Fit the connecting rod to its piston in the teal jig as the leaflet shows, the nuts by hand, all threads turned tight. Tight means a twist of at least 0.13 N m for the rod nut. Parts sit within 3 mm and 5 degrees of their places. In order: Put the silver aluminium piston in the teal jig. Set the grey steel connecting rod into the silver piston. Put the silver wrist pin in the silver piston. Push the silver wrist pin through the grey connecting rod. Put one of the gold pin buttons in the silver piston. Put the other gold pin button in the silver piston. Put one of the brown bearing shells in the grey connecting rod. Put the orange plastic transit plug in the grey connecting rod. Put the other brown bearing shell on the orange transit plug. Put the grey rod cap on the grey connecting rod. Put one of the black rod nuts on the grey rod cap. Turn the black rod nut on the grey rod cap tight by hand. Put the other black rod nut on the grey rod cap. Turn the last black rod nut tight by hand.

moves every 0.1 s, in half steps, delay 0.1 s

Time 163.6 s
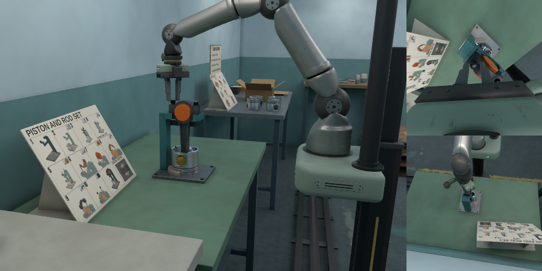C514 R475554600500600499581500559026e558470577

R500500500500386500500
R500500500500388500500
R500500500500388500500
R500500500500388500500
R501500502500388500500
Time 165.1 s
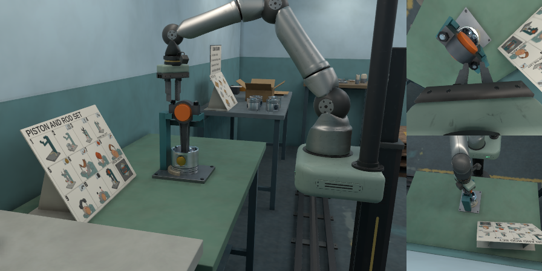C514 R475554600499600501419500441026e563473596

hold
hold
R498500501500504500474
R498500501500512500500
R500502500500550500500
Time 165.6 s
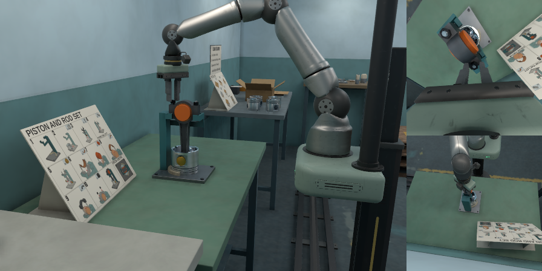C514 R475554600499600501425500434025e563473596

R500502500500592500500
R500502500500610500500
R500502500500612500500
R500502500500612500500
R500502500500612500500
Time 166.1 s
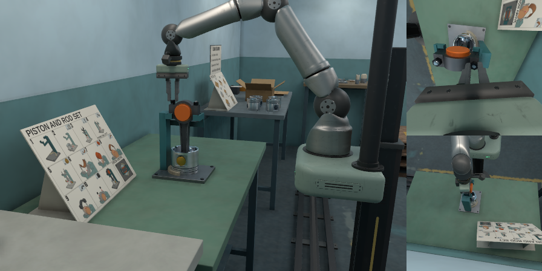C514 R475554600501600501402500519016e561472591

R500502500500612500500
R500502500500612500500
R500502500500614500500
R500502500500614500500
R500502500500612500500
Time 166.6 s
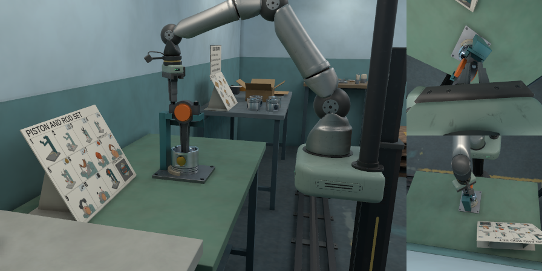C514 R475554600502600500472500596016e560471585

R499502498501612502500
R499502498501612502500
R500500500498612501500
R500500500498612501500
R500500500500612500500
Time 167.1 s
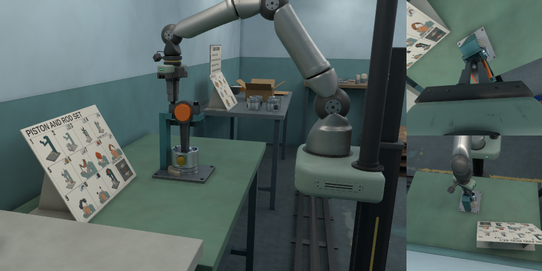C514 R475554600501600499571500570016e559471579

R500502500500612500500
R498502501500612500500
R500502500500612500500
R500500500501612502500
R500500500501612502500
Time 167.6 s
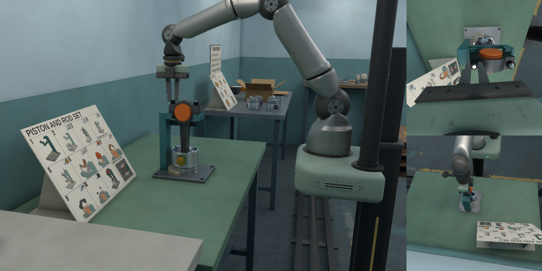C514 R475554600500600499595500470016e557471574

R498502501500614500500
R498502501500614500500
R500500500501604502500
R500500500501564502500
R500500500500522500510
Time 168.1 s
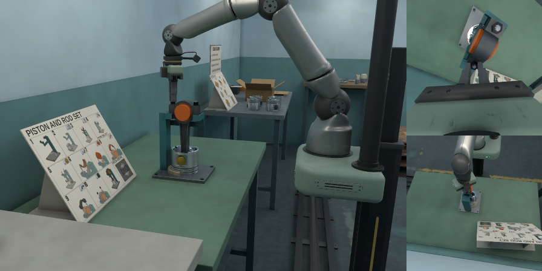C514 R475554600499600500525500403016e556471567

hold
hold
hold
R500498500500492500500
R500498500500452500500
R500498500500408500500
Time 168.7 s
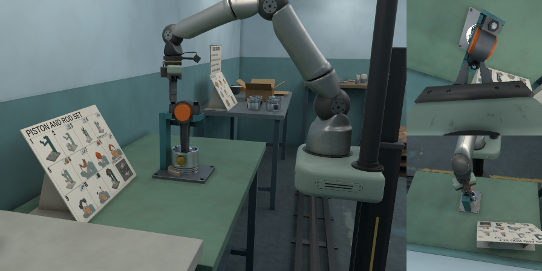C514 R475554600499600500523500403026e556472567

R500498500500390500500
R500498500500388500500
R500500500500386500500
R500502500500386500500
R500500500500388500500
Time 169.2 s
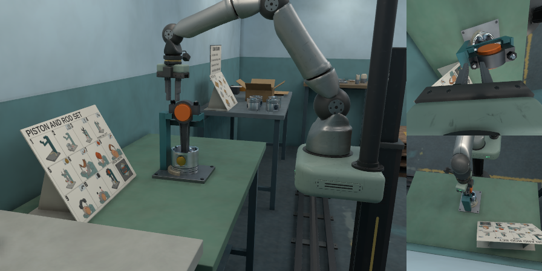C514 R475554600499600499594500467026e558471573

R500500500500388500500
R500500500499386498500
R500500500499386498500
R500500500500388500500
R500500500500388500500
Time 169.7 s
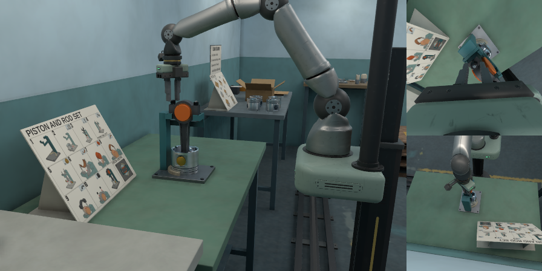C514 R475554600501600499573500569026e558471578

R500500500500386500500
R500500500500388500500
R500500500500388500500
R500500500500386500500
R501500502500386500500
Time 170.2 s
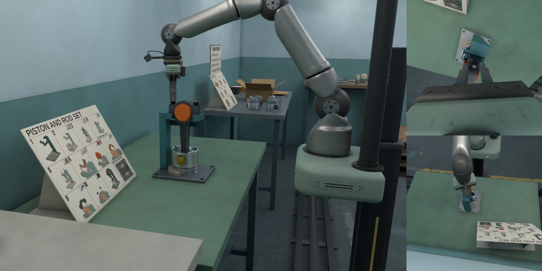C514 R475554600501600500473500596026e560471584

R501500502500388500500
R500500500500388500500
R500500500500388500500
R500500500500388500500
R500502500500386500500e505504530
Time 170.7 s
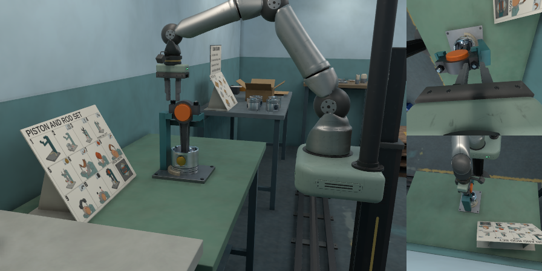C514 R475554600501600501402500521026e561471589

R500502500500386500500
R500502500500396500500
R499502498500436500500
hold
hold
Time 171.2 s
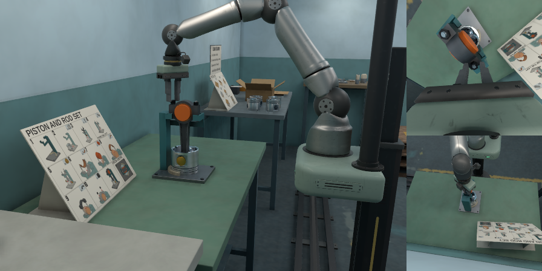C514 R475554600500600501425500434026e562473596

R500500500500500500500
hold
R500500500500500500474
hold
R500500500500508500500
R500500500500550500500
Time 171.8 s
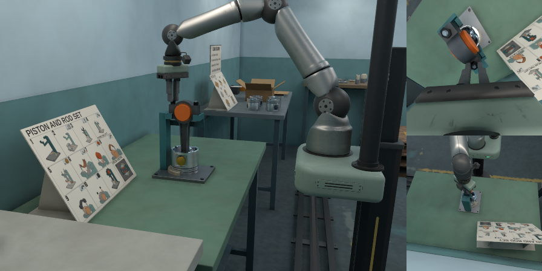C514 R475554600500600501426500433016e562473596

R500500500500592500500
R500500500500610500500
R500500500500612500500
R500500500500612500500
R500500500500612500500
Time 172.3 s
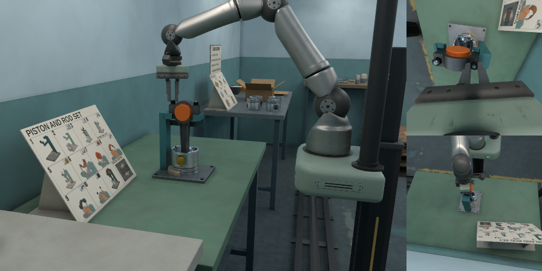C514 R475554600501600501401501517016e561472591

R500500500500614500500
R500500500500614500500
R500500500500612500500
R500500500500612500500
R500500500500612500500
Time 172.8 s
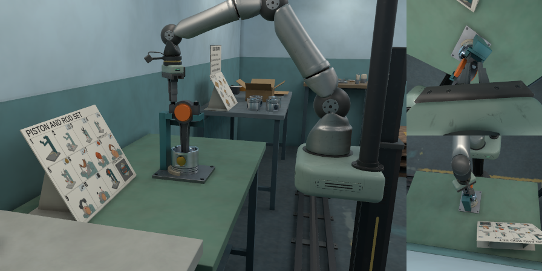C514 R475554600502600500470500595016e560471585

R500500500500614500500
R500500500500614500500
R500500500500612500500
R500500500500612500500
R500500500501614502500
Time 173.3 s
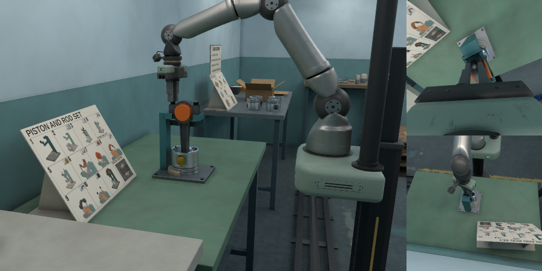C514 R475555600501600499571500571016e558471579

R500500500501612502500
R500500500500612500500
R500500500500614500500
R500500500500614500500
R500500500500612500500
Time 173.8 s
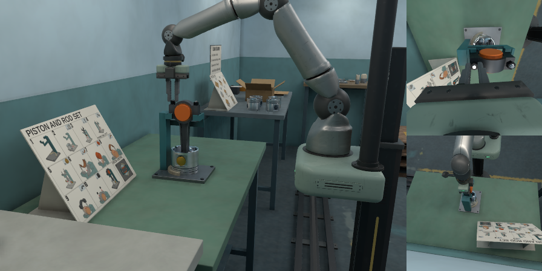C514 R475555600500600499595500470016e557471573

R500500500501612502500
R500500500501612502500
R500500500500604500500
R498500501500564500500
R500500500500522500510
